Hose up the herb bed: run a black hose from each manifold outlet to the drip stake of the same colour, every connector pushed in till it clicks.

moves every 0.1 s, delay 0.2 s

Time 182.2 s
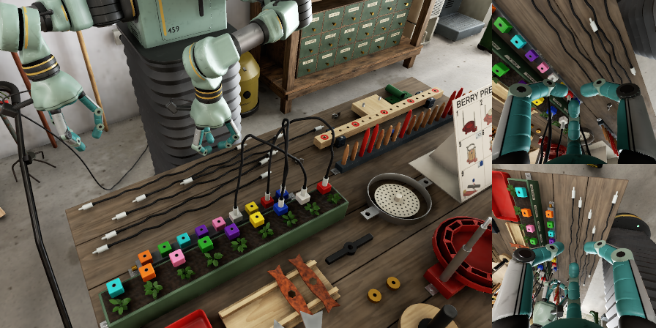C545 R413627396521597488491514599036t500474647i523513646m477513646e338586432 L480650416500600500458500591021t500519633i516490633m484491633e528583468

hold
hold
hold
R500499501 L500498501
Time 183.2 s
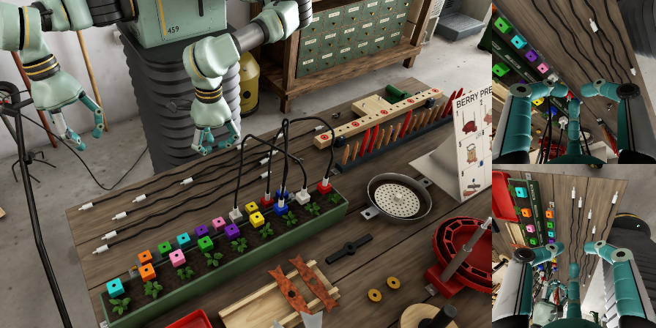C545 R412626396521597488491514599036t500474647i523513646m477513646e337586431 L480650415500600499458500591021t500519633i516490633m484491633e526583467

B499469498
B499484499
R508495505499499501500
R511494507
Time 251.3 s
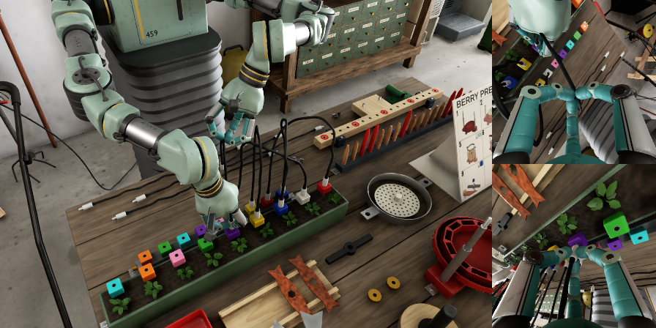C545 R493669372524596513419513557007t500488644i510505644m490507644e421604406 L488634403459588476412455484001t500511632i506496632m495494631e543597479

R498517504
R499517504
R499517504
hold
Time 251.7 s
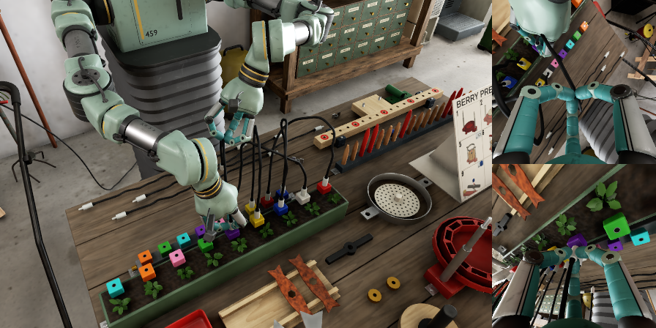C545 R492670372525596513419514557007t500488644i510505644m490507644e421605406 L488634404460588476412455484001t500511632i506496632m495494631e543597479

hold
hold
R499511504
R499510504
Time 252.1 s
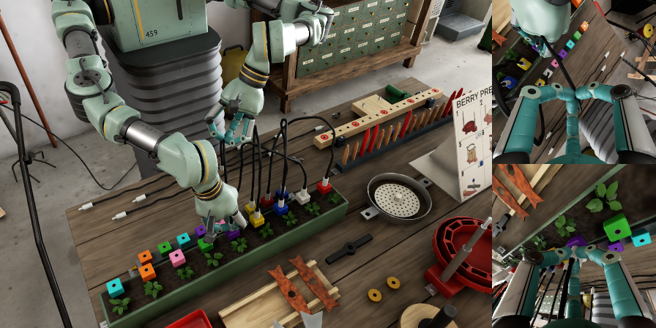C545 R492671372525596513419513557007t500488644i509505644m490506644e421605406 L488634403459588476412455484001t500511632i506496632m495494631e543597479

R499507504
R499504503
R499502503
R499499503
R499498503
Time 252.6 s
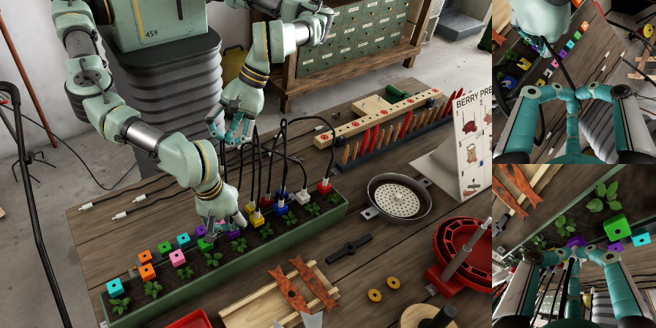C545 R492671372524596513419513557007t500488644i510505644m490507644e421605406 L488634403459588476412455484001t500511632i506496632m495494631e543597479

R499497502
hold
hold
R499497503
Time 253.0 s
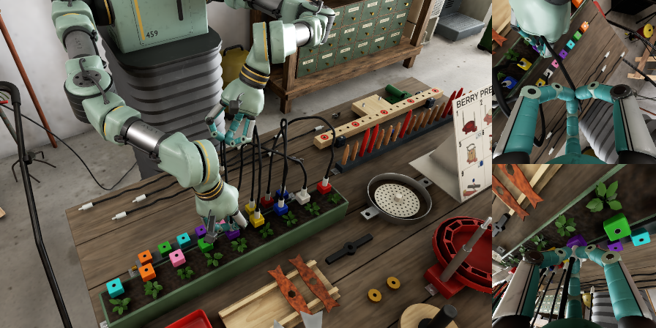C545 R493671372524596514419512557007t500488644i510505644m490507644e421604406 L488634403459588476412455484001t500511632i506496632m495494631e543597479

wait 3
Rt500513493i483490488m517489489
Rt500499500i499500500m501500500
Rt500499500i501501500m499501500
R499498502t500498500i502501500m498501500
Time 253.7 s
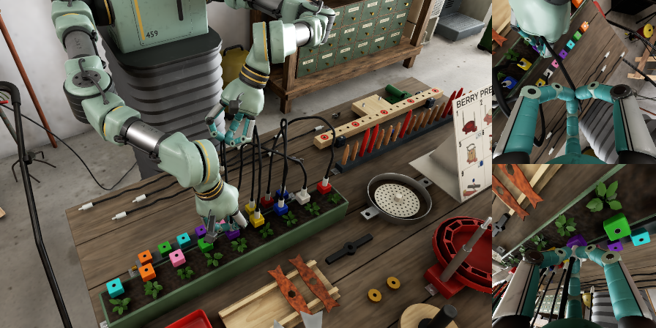C545 R493671372524596514419512557008t500487644i510505644m490507644e421604406 L488634403459588476412455484001t500511632i506496632m495494631e543597479

Rt500497499i502501499m498501499
Rt500494500i506504500m495503500
Rt500493501i508505501m493503501
Rt500494502m494503502
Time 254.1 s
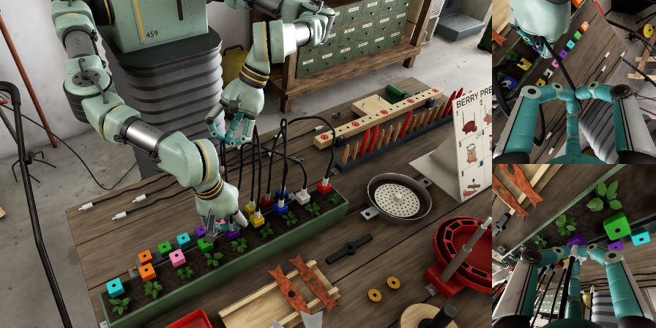C545 R493670373524596514419512557015t500484644i513507645m487509644e421604406 L488634403459588476412455484001t500511632i506496632m495494631e543597479

Rm496502502
Rt500498501i502501501m497501501
R498496502
R498491502
